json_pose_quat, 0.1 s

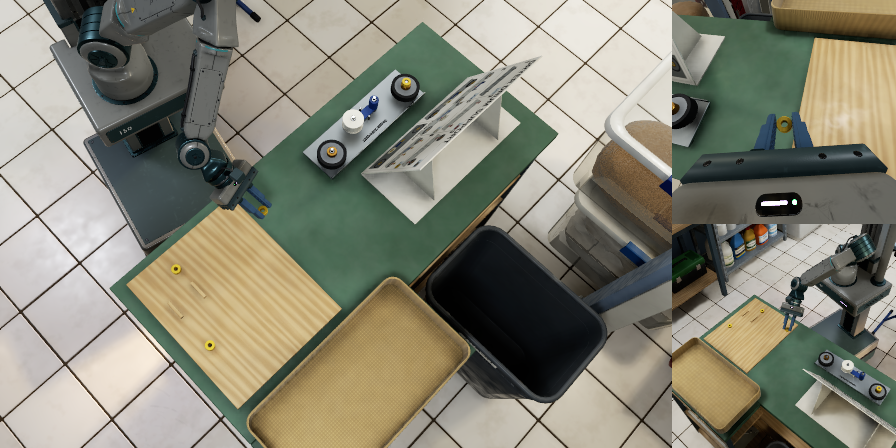R 561 114 97, 61 35 -70, 49 -87 -1, 22. Base. Camera 1082 -72 1486, -27 21 -94, 53 84 4
{"arm": {"position": [0.561, 0.114, 0.097], "rotation": [0.102, -0.894, -0.232, -0.370], "gripper": 0.022}, "base": [0.000, 0.000, 0.000]}

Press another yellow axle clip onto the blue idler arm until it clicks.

{"arm": {"position": [0.540, 0.170, 0.097], "rotation": [0.119, -0.882, -0.274, -0.365], "gripper": 0.001}}
